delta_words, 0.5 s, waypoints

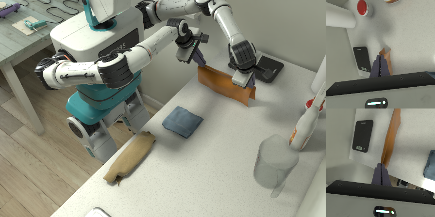R 140 787 975, 42 85 30, -45 49 -75, 2. L 316 787 842, 33 86 38, -51 50 -70, 3. Base. Camera 1837, -2 74 68, 100 3 0

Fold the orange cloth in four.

R left 20 down 36 near 25 cw 1 tipleft 1 close 2 L left 19 down 36 near 26 tipaway 0 open 3 B500500500
